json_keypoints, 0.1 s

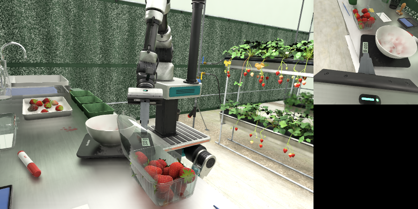R 369 458 35, 35 65 -68, 88 -47 0, 0. Camera 689 1056 299, -51 -83 -24, -86 51 5
{"arm": {"points": [327.6, 380.6, 116.8, 360.2, 463.2, 35.5, 377.9, 453.8, 35.5]}}

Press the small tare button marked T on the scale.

{"arm": {"points": [327.6, 380.9, 117.0, 360.0, 463.3, 35.4, 377.7, 453.9, 35.4]}}
